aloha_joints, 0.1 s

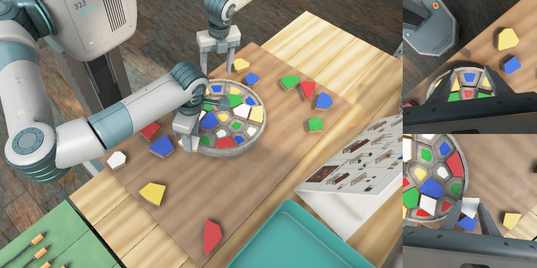R joints 90 23 -86 104 -89 94 55, 564 -52 103, -1 -1 -100, 44 -90 0, 43. L joints 90 50 -87 138 92 -92 58, 420 210 92, -1 0 -100, 50 87 0, 76. Torso joints 673. Base. Camera 917 -363 879, -38 38 -84, 71 70 0
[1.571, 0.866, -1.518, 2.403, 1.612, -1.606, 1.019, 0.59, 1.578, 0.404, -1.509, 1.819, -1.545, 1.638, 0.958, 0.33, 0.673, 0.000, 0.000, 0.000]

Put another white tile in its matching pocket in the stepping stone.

[1.568, 0.999, -1.514, 2.403, 1.606, -1.614, 0.850, 0.59, 1.584, 0.242, -1.518, 1.622, -1.558, 1.629, 0.426, 0.25, 0.672, 0.000, 0.000, 0.000]
